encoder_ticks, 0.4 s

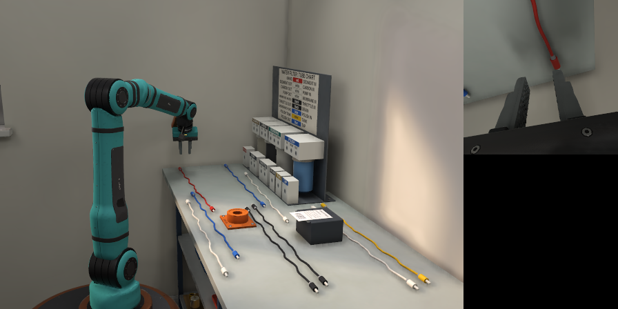R joints -49 -3 109 14 54 -37, 442 509 113, 7 38 -92, -99 17 -1, 29. Camera -33 -1621 623, 30 92 -24, 95 -31 0
1487,2019,3292,2206,2660,1625,29

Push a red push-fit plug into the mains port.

1459,2075,3271,2235,2660,1526,29
